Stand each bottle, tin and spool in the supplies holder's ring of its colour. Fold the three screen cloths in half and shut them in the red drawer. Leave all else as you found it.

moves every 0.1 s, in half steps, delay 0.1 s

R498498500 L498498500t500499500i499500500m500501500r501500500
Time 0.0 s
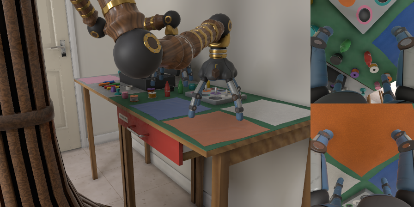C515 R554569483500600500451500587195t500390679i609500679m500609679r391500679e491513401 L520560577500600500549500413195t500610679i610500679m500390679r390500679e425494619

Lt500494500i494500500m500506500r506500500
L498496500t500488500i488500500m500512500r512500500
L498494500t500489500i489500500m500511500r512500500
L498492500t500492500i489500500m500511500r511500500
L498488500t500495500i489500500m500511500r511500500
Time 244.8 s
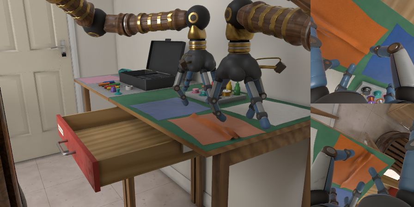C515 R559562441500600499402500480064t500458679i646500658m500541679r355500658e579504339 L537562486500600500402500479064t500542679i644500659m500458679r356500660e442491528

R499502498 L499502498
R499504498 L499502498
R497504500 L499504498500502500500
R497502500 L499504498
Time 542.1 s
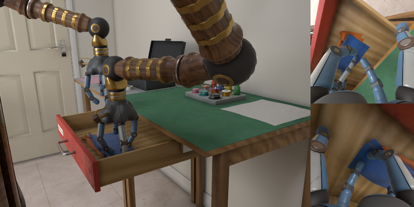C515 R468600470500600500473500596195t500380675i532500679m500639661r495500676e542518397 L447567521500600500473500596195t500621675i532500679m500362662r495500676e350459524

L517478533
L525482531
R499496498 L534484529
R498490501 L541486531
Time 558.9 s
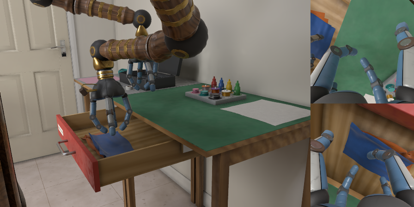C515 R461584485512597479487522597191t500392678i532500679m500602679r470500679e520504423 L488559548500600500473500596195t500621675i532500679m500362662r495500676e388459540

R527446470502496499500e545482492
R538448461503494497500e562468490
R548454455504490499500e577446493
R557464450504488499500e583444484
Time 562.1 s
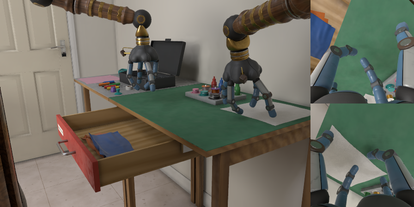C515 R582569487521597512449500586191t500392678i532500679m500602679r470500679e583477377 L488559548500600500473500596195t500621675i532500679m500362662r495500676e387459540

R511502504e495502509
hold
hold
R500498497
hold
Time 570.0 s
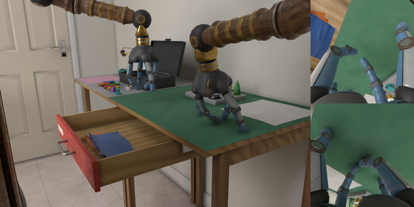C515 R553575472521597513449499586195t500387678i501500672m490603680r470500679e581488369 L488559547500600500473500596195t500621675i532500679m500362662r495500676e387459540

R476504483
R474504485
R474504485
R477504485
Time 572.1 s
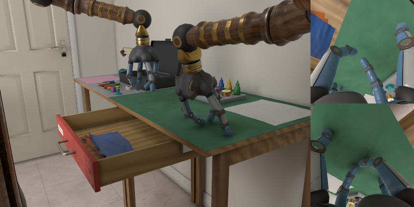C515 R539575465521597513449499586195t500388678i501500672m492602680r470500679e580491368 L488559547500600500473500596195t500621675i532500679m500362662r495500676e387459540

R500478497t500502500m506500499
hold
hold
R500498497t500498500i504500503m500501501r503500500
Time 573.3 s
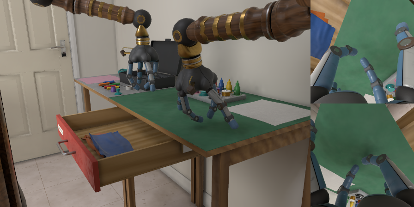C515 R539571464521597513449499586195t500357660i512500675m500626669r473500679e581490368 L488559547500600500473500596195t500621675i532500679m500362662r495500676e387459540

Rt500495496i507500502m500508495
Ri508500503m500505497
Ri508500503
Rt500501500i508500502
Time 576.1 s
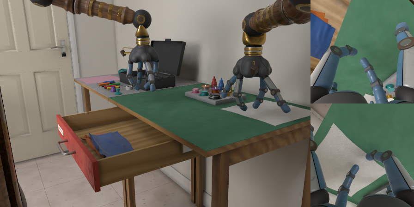C515 R587569489500600500452500588195t500353656i527500679m500636663r473500679e577481385 L488559548500600500473500596195t500621675i532500679m500362662r495500676e387459540

R527512511
R519514508
R511510504
R506506501
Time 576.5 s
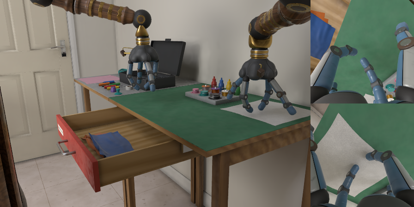C515 R592572492500600500452500588195t500353656i527500679m500636663r473500679e575480390 L488559548500600500473500596195t500621675i532500679m500362662r495500676e387459540

hold
R499500498
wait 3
R500500497
R500504497
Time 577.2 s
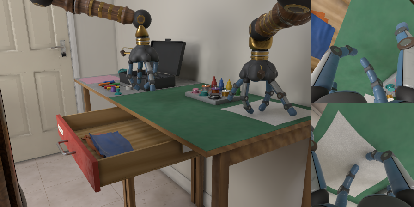C515 R593573492500600500452500588195t500353656i527500679m500636663r473500679e574480391 L488559548500600500473500596195t500621675i532500679m500362662r495500676e387459540

R499506496
R499504496
R500504497
hold
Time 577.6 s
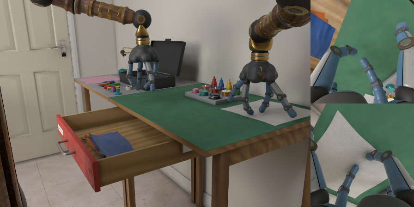C515 R593574492500600500452500588195t500353656i527500679m500636663r473500679e574481391 L488559547500600500473500596195t500621675i532500679m500362662r495500676e387459540

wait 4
R499502496
hold
hold
R497502497
R495502494
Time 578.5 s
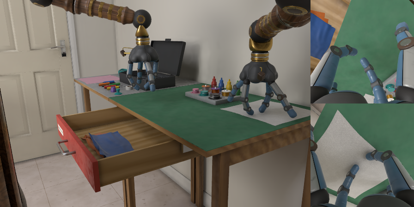C515 R593574492500600500452500588195t500353656i527500678m500636663r473500679e574481391 L488559547500600500473500596195t500621675i532500679m500362662r495500676e387459540

R491502492
R490502490
R487504490
R485504489
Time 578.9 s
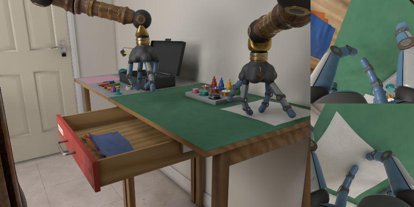C515 R592574492501600501452500588195t500353656i527500678m500636663r471500679e574481390 L488559547500600500473500596195t500621675i532500679m500362662r495500676e387459540

R483504486
R483504486
R483504488
R483504488
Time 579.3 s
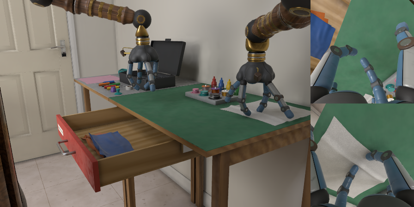C515 R589574490501600501452500588195t500353656i527500678m500636663r469500680e576482387 L488559547500600500473500596195t500621675i532500679m500362662r495500676e387459540

R483504488
R484504487
R484504487
R485504489
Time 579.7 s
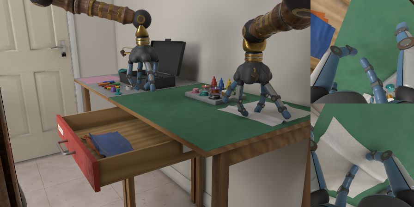C515 R587574489501600501452500588195t500353656i527500678m500636663r469500680e576483385 L488559547500600500473500596195t500621675i532500679m500362662r495500676e387459540

R485504489e497500505
R485504489e498498504
R488506492
R491506492
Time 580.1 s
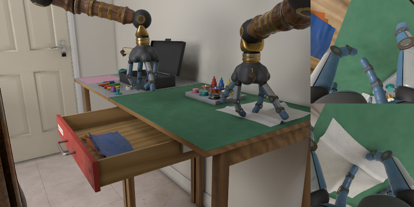C515 R584574488501600501452500588195t500353656i527500678m500636663r469500680e577483384 L488559547500600500473500596195t500621675i532500679m500362662r495500676e387459540

hold
hold
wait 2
R494506492
R491506492
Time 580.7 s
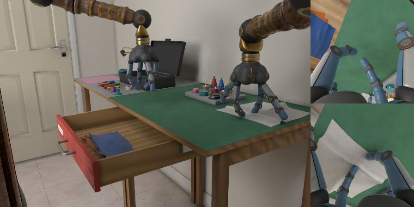C515 R584574487501600501452500588195t500353656i527500678m500636663r468500680e577483384 L488559547500600500473500596195t500621675i532500679m500362662r495500676e387459540

R490506490
R487506490
R484506490
R483506488
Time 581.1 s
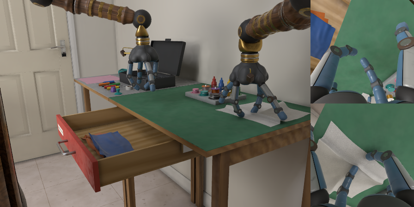C515 R583574487501600501452500588195t500353656i527500678m500636663r468500680e578483383 L488559547500600500473500596195t500621675i532500679m500362662r495500676e387459540

R481504487
R480504485
R480506485
R480506485
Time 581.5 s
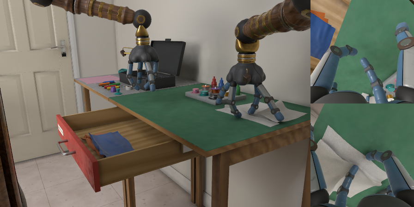C515 R580574485501600501452500588195t500353656i527500678m500636663r468500680e578484381 L488559547500600500473500596195t500621675i532500679m500362662r495500676e387459540

R480506485
hold
hold
R500498497500500500500
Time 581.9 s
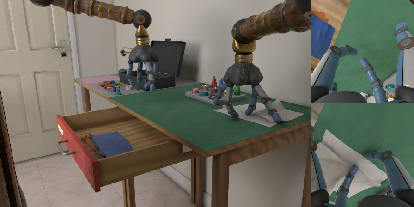C515 R576574483502600501452500588195t500353656i527500678m500636663r468500680e579485379 L488559547500600500473500596195t500621675i532500679m500362662r495500676e387459540

hold
hold
hold
hold
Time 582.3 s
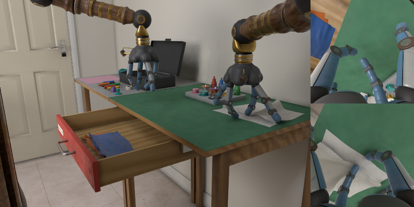C515 R577574483502600501452500588195t500353656i527500678m500636663r472500679e579485379 L488559547500600500473500596195t500621675i532500679m500362662r495500676e387459540

R499492498
R499486498
R500478497
R500474497
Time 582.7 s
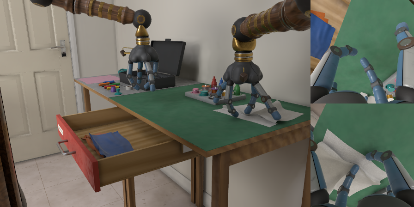C515 R576573483502600501452500588195t500353656i527500678m500636663r472500679e579484379 L488559547500600500473500596195t500621675i532500679m500362662r495500676e387459540

R500474497
R499476496
hold
R500496497
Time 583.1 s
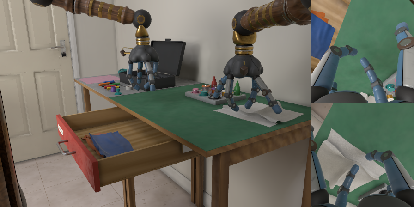C515 R576567483502600501452500588195t500353656i527500678m500636663r472500679e580482379 L488559547500600500473500596195t500621675i532500679m500362662r495500676e387459540

hold
hold
Lt500508495i495500500r495500501
Lt500514491
Lt500514491r495500501
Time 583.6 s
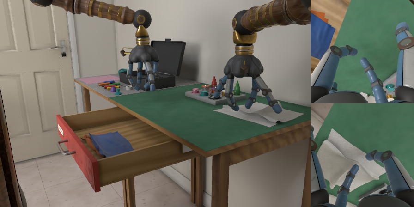C515 R577567483502600501452500588195t500353656i527500678m500636663r472500679e580482379 L488559548500600500473500596195t500621675i532500679m500362662r495500676e387459540

Lt500514490r495500501
Lt500511491r495500501
Lt500508493r495500501
Lt500506494r495500500
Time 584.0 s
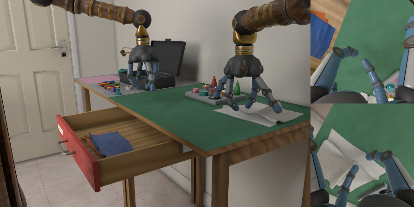C515 R577567483502600501452500588195t500353656i527500678m500636663r472500679e580482379 L488559547500600500473500596195t500642661i527500679m500362662r487500677e387459540

Lr495500500
Lr495500500
Lr494500500
Lr493500501
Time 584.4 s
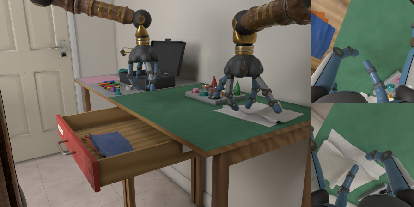C515 R577567483502600501452500588195t500353656i527500678m500636663r472500679e580482379 L488559547500600500473500596195t500647656i527500679m500362662r482500677e387459540

Lr493500502
Lr495500502
L502498496
L504498492
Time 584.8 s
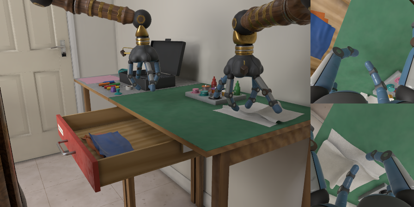C515 R577567483502600501452500588195t500353656i527500678m500636663r472500679e580482379 L488559547500600500473500596195t500648655i527500679m500362662r474500679e387459540

R501496494 L508498488
R502496493 L513498484
R504496492 L518498480
R504498489500502500500 L522498477t500500501
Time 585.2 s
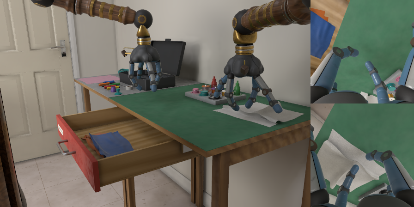C515 R577567483502600501452500588195t500353656i527500678m500636663r472500679e580482378 L489559546500600500473500596195t500647655i527500679m500362662r473500679e389460540

R504498489500504500500 L527498473
R504496486500504500500 L531498472t500499501
R504496486500504500500 L533498471t500498501
R504496486500506500500 L536498468e541506505
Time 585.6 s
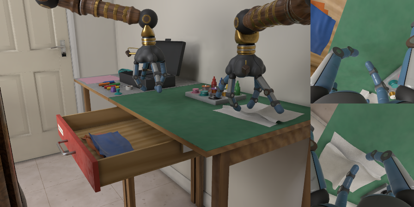C515 R578567481502600501454500589195t500353656i527500678m500636663r472500679e581482376 L494560541500600500473500596195t500648656i527500679m500362662r473500679e394461541

R506498485500506500500 L537500467t500500499e543502506
R506498485500506500500 L539500465t500501499
R506498485500506500500 L540500467
R506496485500506503500 L539500468t500502499
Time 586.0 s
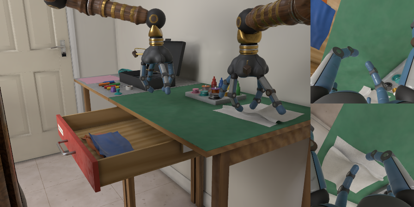C515 R579567478502600501458500591195t500353656i527500678m500636663r472500679e582483374 L503560533500600500473500596195t500646656i527500679m500362662r473500679e402462542

R506496485500506503500e503496497 L539500468t500501500
R506498485500506500500 L540500467
R506498485500506500500 L541500469t500498501
R506498485500506500500 L541502469t500498501
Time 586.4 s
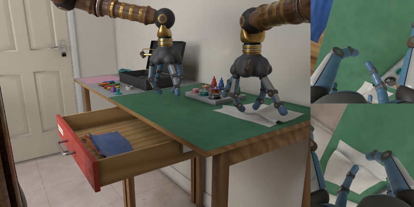C515 R580566476501600501462500593195t500353656i527500678m500636663r472500679e583482371 L512560527500600500473500596195t500648656i527500679m500362662r473500679e412464542

R506498485500504500500 L541502469t500499500e550504498
R506498485500504500500 L541502471t500501499
R506498482500506500500 L544500472
R506498482500506500500 L544502472t500501499
